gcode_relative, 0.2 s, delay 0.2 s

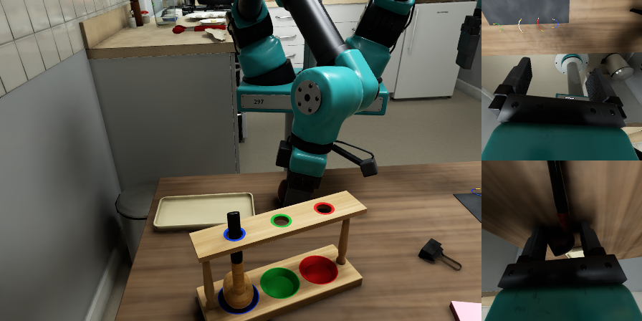R 723 -22 819, 1 -20 -98, 100 2 0, 58. L 641 282 1040, 0 0 -100, 0 -100 0, 94. Camera 1247 -14 1181, -86 -17 -49, -17 98 -4

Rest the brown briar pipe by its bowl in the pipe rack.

T1 G91 G1 X7.1 Y2.0 Z2.5 A-5.1 B0.0 C1.5 S58.0
